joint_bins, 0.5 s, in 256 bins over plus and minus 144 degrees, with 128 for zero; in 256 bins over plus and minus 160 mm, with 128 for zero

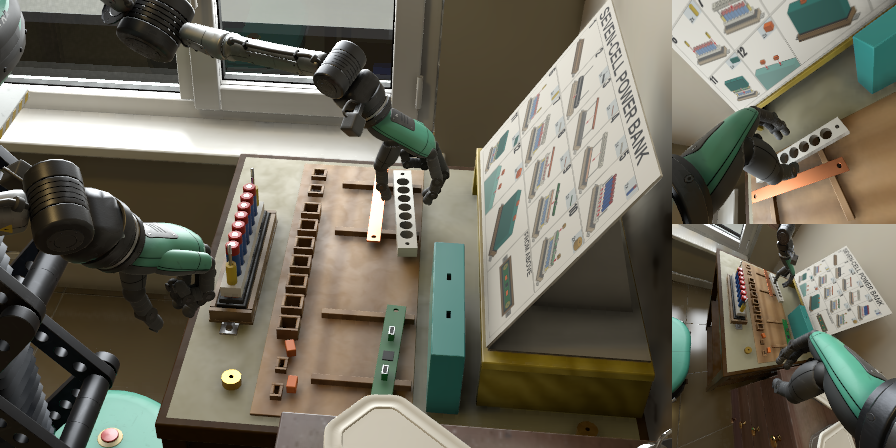R joints 83 96 -86 124 106 -51 -33, 379 -301 1022, 1 -1 -100, 61 79 0, 22, tips 15 29 124, 24 66 126, 6 65 126, -10 40 66, -21 39 60. L joints 39 21 -37 77 16 -67 37, 609 161 858, -1 -1 -100, -100 -9 1, 46, tips 15 -16 124, 24 -77 126, 7 -77 126, -10 -40 66, -22 -39 59. Torso joints 326. Base. Camera 626 -1024 1714, -8 79 -61, 99 11 0

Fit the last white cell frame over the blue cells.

128 128 128 128 128 128 128 57 128 128 128 128 128 128 128 128 128 128 128 128 128 128 128 128 128 128 126 128 130 128 93 128 124 128 128 133 128 128 132 128 128 128 128 128 128 128 128 128 128 128
